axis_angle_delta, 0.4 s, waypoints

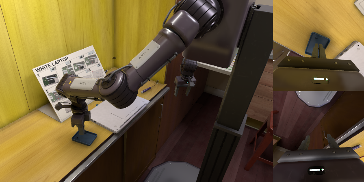R 193 -225 817, 11 -13 -99, 74 67 0, 60. L 467 339 799, 0 0 -100, 49 -87 0, 3. Base. Camera -107 846 1501, 42 -73 -54, -85 -52 5

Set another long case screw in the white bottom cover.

right position: 0.0 0.0 0.0; rotation: 0.93 -0.32 0.21 0.1
left position: 0.2 0.3 0.3; gripper: 0.4
base: 0.0 0.0 0.0
